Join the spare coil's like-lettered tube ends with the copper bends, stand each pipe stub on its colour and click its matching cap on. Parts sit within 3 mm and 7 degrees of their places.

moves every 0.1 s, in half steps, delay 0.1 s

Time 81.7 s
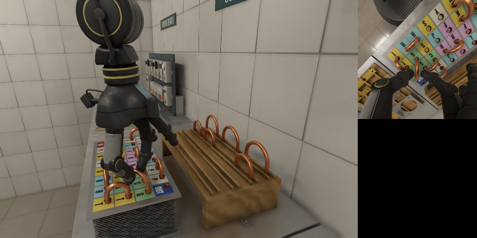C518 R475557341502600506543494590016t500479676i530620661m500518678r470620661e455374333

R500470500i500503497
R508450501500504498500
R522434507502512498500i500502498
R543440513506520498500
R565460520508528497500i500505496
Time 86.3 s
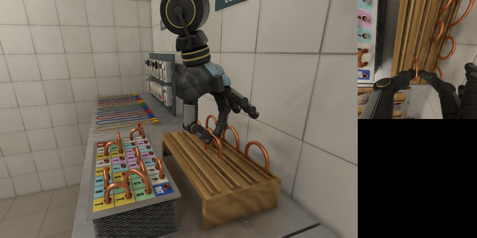C518 R515549368522597513582474552007t500483676i530616664m500513678r470617664e458375346

R401498545500464502500r500501499
R401500543500464502500
R403500544500462502500
R401502545500462502500
R403502544500466502500
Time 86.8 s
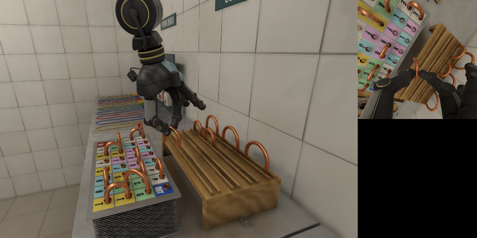C518 R488549380516597520559474576007t500483676i530616664m500513678r470615665e456370344

R412502540500474502500
R428504533500482502500
R453512521
R477518510500498502500e508520499
R492514503e505516492
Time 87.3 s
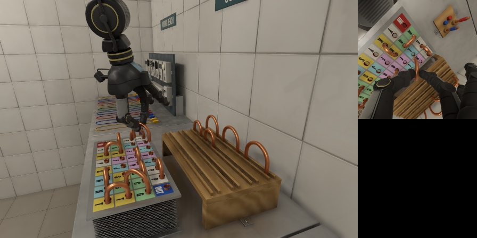C518 R467550390511597522542475587007t500483676i530616664m500513678r470616665e456370349

Re502506496
hold
hold
R502506504498498500500
R504512506496496502500
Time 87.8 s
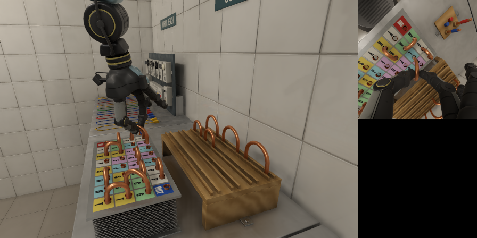C518 R466552390511597523542475587007t500483676i530616664m500513678r470616665e457372348

R502512506
R500510504
R498510498
R500512498
R500514500
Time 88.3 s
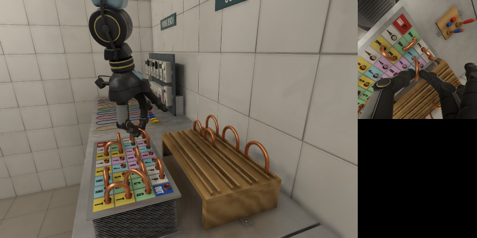C518 R467555391509597521540477589007t500483676i530616664m500513678r470616665e458374352

R500512502
R500508500
hold
hold
R500500500
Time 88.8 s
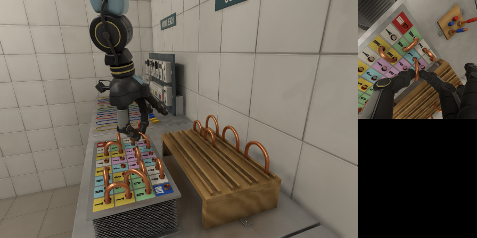C518 R467557391509597521540477589007t500483676i530616664m500513678r470616665e459377352

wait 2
Rm500499500r500502498
Rt500499500m500499500r500501500
Rm500501500
Rr500501499
Rt500499500m500502500r500500501
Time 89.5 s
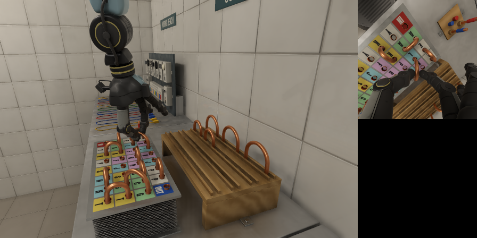C518 R467557391509597521540477589008t500482676i530616664m500514678r470615665e459377352

Rt500498500r500498502
Rt500496500m500503500r500499500
Rt500498500i500504497m500503500r500505496
Ri500506495
Ri500507495r500506496
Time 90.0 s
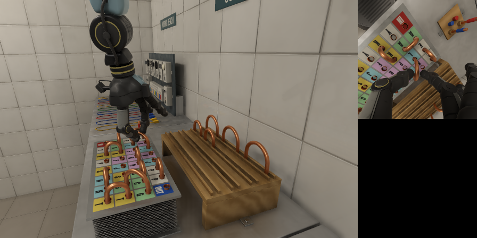C518 R467557391509597521540477589014t500480676i530617663m500517678r470614666e459377352

R500488500500498500500i500505496r500505495
R500470500i500503497r500506495
R502452502498490500500r500507494
R506444506496476500500i500504496
R510448507496466502500i500505496
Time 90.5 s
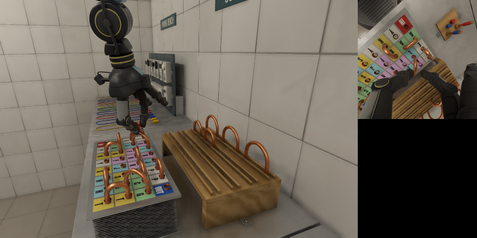C518 R467549391508598521532478592015t500480676i530620661m500518679r470624658e456367354

R515460509496464502500
R517470509494464502500i500504496r500502498
R519474513494464500500i500501499
R521480515494464500500
R523484515494464500500
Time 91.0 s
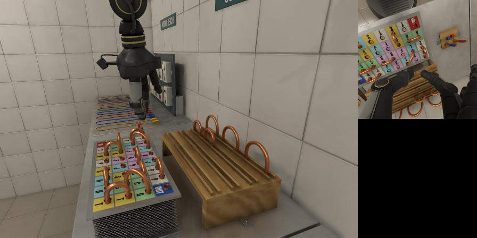C518 R471541394501598518503482598015t500480676i530625657m500518679r470623659e453361358

R527486514496464500500r500503497
R527490518496464500500
R527496518496466500500
R525498520494466498500
R525500520494464498500
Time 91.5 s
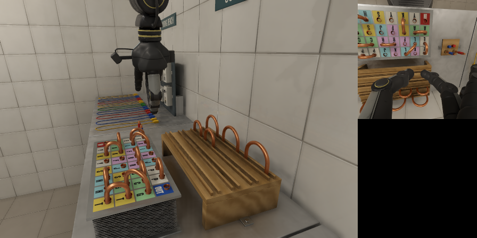C518 R478538398496599513470486594015t500480676i530624657m500518679r470622659e453360361

R527502520496464498500
R527504518496464498500
R525506516496464496500
R525506518496464496500
R525506518496464496500
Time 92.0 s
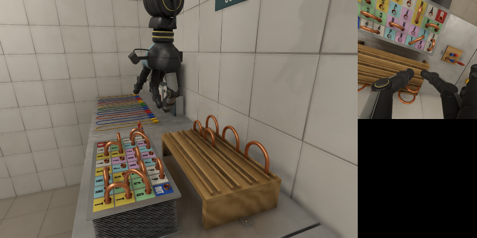C518 R485539403494600507439491579015t500480676i530624657m500518679r470622659e454364366

R525508516496464496500
R525510516498464496500e505516520
R525510518498464496500e505518518
R525508518498464496500
R523510517498466496500
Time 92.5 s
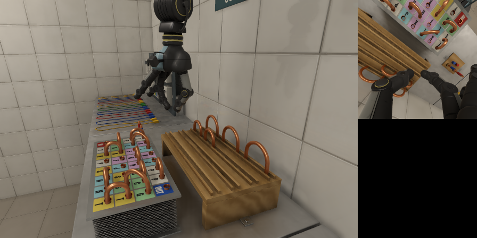C518 R492542408496600503416495554015t500480676i530624657m500518679r470622659e456368370

R523510517498466494500
R525510518498464494500
R523508519498464494500
R523510517498464494500
R523510515500464496500
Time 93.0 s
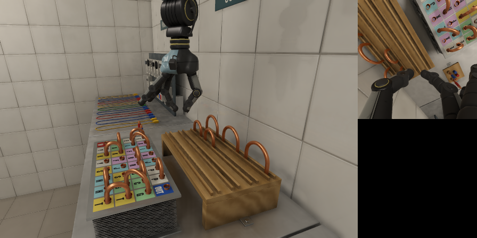C518 R498544413499600500403500523015t500480676i530624657m500518679r470622659e457374372

R525510516500464496500
R525510516500464494500
R525512516500464494500
R525512518502466494500
R531514520502466496500
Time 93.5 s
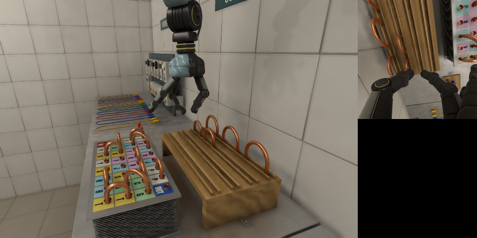C518 R505547417504600500401504489015t500480676i530624657m500518679r470622659e459379372

R538518524502466496500
R536522524502472496500
R521524517
R511518509500496498500
hold
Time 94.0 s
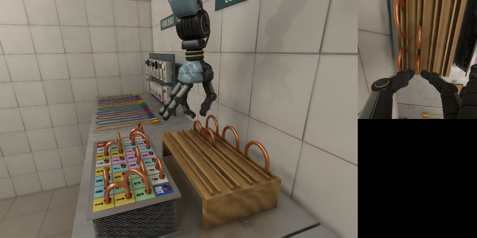C518 R513553422506600502406506467015t500480676i530624657m500518679r470622659e462389370

R500502500
hold
R500500500
R500504500
R500516500
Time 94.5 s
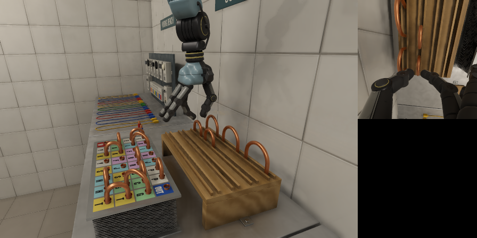C518 R513554422506600502406507467015t500480676i530624657m500518679r470622659e462390371

R500526498
R500528498
R498522500
R498514500
hold
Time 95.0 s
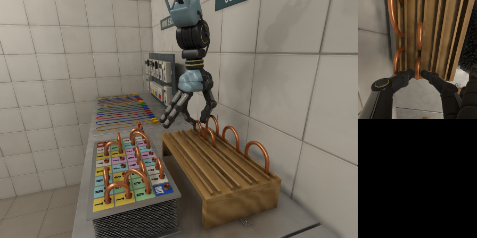C518 R513559423506600502406507467015t500480676i530624657m500518679r470622659e463395372

R500502498
Rt500502500m500497500r500502498
Rt500505500m500494500
R500500500t500505500
Rt500505500m500494500r500503497
Rt500501500m500498499
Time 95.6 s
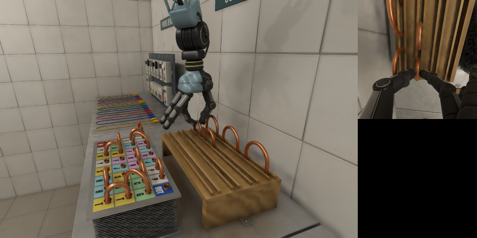C518 R513560422506600502406507467008t500483676i530624657m500514679r470621660e463396373

Rt500502499i500498502m500496498r500502498
R500496500i500496503r500501499
R500480498t500503499m500495498r500500499
R494460494i500497503r500500499
R477448479500506500500i500496504r500501499
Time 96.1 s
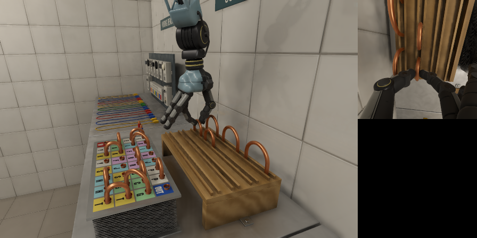C518 R513559422506600502406507467006t500484676i530621660m500513678r470619662e463394372

R458446465500514500500
R439450450500524500500i500499501
R426454441500530500500
R420460435500534502500
R420464433500536502500
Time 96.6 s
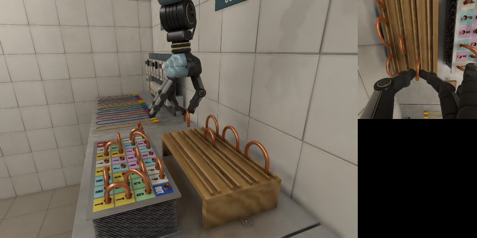C518 R501545412508600501402508482006t500484676i530618663m500513678r470616664e457373372

R419468431500536502500
R417470431500536502500
R415478431500534502500
R415488431498534502500
R418506433498534502500
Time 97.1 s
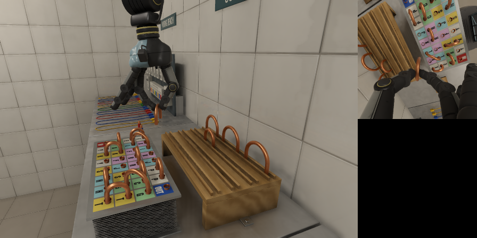C518 R479537393508600500402507516006t500484676i530619662m500513678r470616664e448355379

R424524439498534502500
R443548452498526502500
R466562468498518500500
R483560485500510500500
R494546496500504500500e517546515
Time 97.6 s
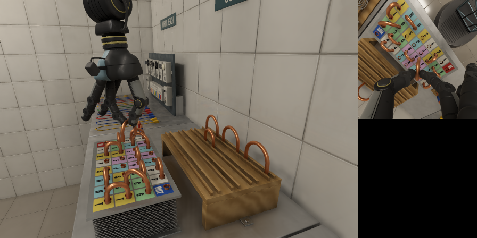C518 R462545379506600497409507541006t500484676i530619662m500513678r470616664e448361394

R498524498
hold
hold
hold
R498506500498500498500
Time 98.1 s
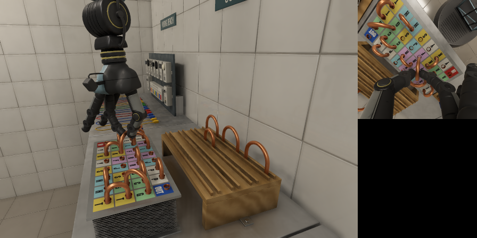C518 R461551378506600497410507543006t500484676i530619662m500513678r470616664e450368396

R496514500498500494500
R496514502
R498510502498500498500
R502510498
R502514498
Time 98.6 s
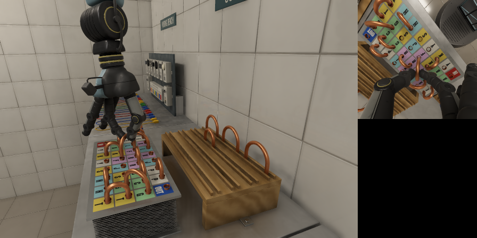C518 R460554378509600496410510543006t500484676i530619662m500513678r470616664e449371403

R500514500
R498512500
hold
R500502498
R500500500
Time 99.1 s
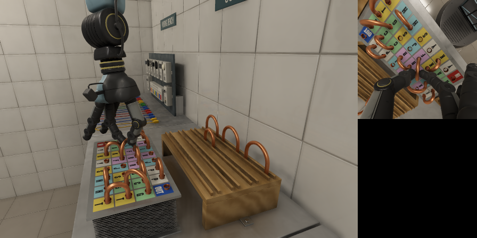C518 R460557378509600496410510543006t500484676i530619662m500513678r470616664e450375404

hold
hold
R500500500
Rt500502499m500497499r500502498
Rt500501500m500499500r500501499
Rt500499500m500501500r500501500
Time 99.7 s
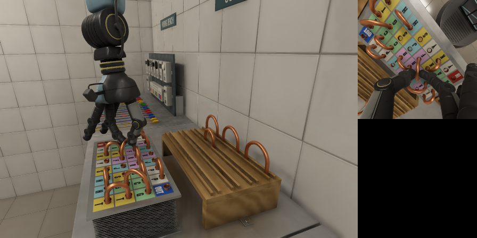C518 R460557378509600496410510543006t500484676i530619662m500513678r470616664e450375404

hold
Rt500499500m500501500
Rt500498500r500501500
Rt500497500m500503500r500501500
Rt500496500m500504500
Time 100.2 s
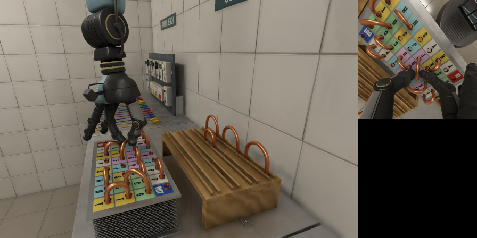C518 R460557378509600496410510543009t500482676i530619662m500515679r470616664e450375404

Rt500497500i500502498r500503498
Ri500504497m500502499r500506495
Ri500504496r500506495
Ri500505496r500505495
R500496500t500500499
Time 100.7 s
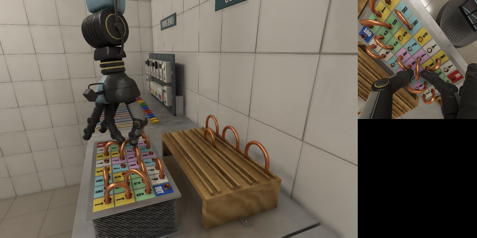C518 R460557378509600496410510543016t500479676i530621660m500518678r470620661e450375404

R500480500i500502498r500503497
R502460500500498500500i500501499r500505496
R516442505500492502500r500505496
R533434512502484504500r500505496
R549450517502480506500r500501499
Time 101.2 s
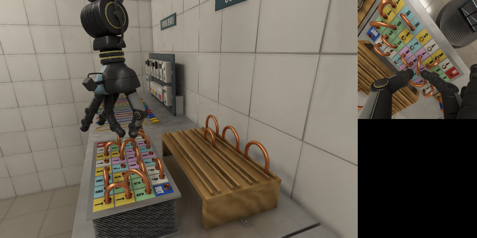C518 R462550379509600496409510540016t500479675i530624657m500519678r470623658e448367401

R559472518502478506500
R564484522503476508500
R568492524503474508500e526510376
R574500523503472508500e527528388
R578508529503470508500e529548396
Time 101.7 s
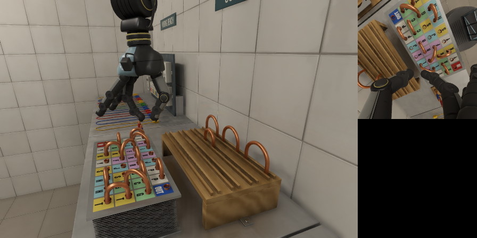C518 R477542384503600499402504520016t500479675i530625657m500519678r470624657e451359372

R586514532503468508500e528564408
R588518532501466508500e529580428
R588520534501466508500e527584450
R591522536501466508500
R589524536499466508500
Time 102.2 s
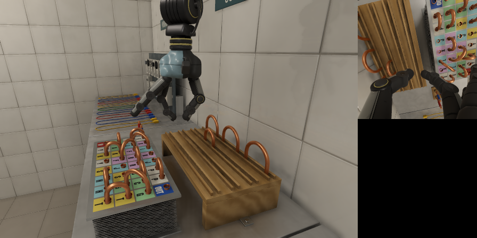C518 R500545393495600499401495489016t500479675i530625657m500519678r470624657e459377350

R582522533498472506500
R572520529500480502500
R551522521500488500500
R529524512
R510518507
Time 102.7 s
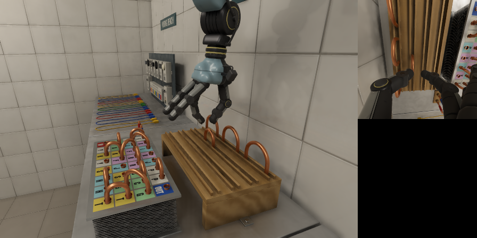C518 R520551401489599497406489467016t500479675i530625657m500519678r470624657e464399352

hold
R500500500
hold
hold
R502506500
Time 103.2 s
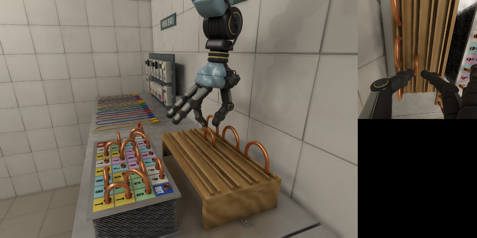C518 R521553402490599497406489467016t500479675i530625657m500519678r470624657e464402353

R502518500
R502526500
R500528500
R500520498
R500512498
